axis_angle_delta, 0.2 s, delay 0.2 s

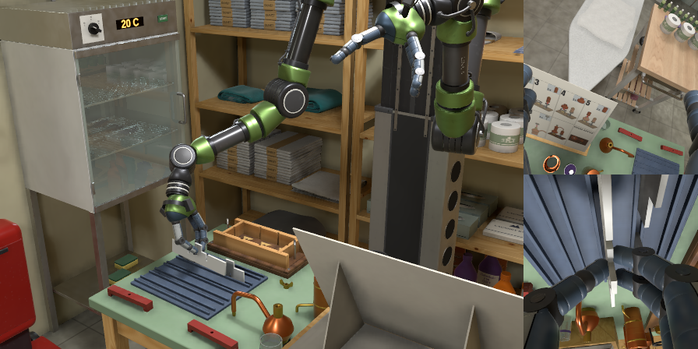R 538 -279 874, -8 40 -92, -99 -10 4, 0, tips 0 -8 145, 12 8 146, -12 8 147. L 549 252 1410, 80 10 -59, 31 -91 27, 126, tips 0 75 145, 12 -74 147, -12 -74 147. Base. Camera 1467 817 1626, -69 -63 -36, -67 74 -2

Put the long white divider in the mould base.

right position: -8.4 1.5 6.1; rotation: -0.62 -0.77 -0.14 11.3; thumb: 0.0 1.5 -0.8; index: 0.0 -1.1 -0.5; middle: 0.0 -1.2 -0.6
left position: -0.1 0.1 0.0; index: 0.0 0.0 0.0; middle: 0.0 0.0 0.0
base: 0.0 0.0 0.0
